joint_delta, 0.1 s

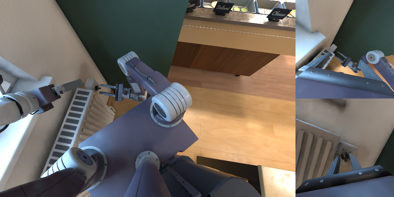R joints -2 99 106 134 109 -52, 444 4 613, 71 71 0, 58 -59 56, 36. L joints 14 -18 142 55 47 111, 347 98 910, 46 -50 -73, -41 -85 32, 110. Torso joints 467. Camera -14 -32 1352, 29 -21 -93, -58 -81 0

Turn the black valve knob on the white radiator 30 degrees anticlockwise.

R474492484531487520500 L501500500501501499500
